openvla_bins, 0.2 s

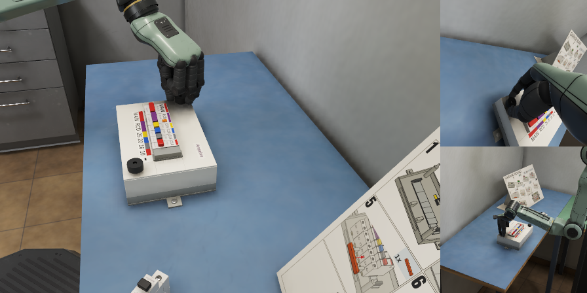R -80 -106 741, -3 79 61, 83 37 -43, 8, tips 12 36 148, 24 73 150, 9 53 85, -14 50 75. Base. Camera 451, 3 -79 -61

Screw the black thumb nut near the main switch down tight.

128 128 128 128 128 128 0 126 127 129 128 128 128 128 128 128 128 128 128 128 128 128
